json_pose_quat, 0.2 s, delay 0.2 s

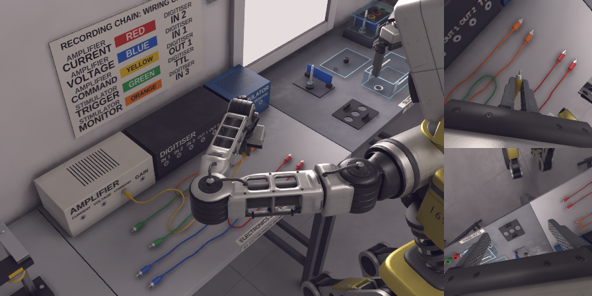R 340 -150 1088, 0 0 -100, 0 100 0, 110. L 433 252 878, 25 -24 -94, -69 -73 0, 12. Base. Camera -405 785 1821, 64 -35 -69, -48 -88 0
{"right": {"position": [0.340, -0.150, 1.088], "rotation": [0.000, 0.000, -1.000, 0.000], "gripper": 0.110}, "left": {"position": [0.433, 0.252, 0.878], "rotation": [0.065, 0.915, -0.364, 0.163], "gripper": 0.012}, "base": [0.000, 0.000, 0.000]}

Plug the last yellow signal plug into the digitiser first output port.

{"left": {"position": [0.456, 0.265, 0.880], "rotation": [0.026, 0.974, -0.142, 0.174], "gripper": 0.000}}
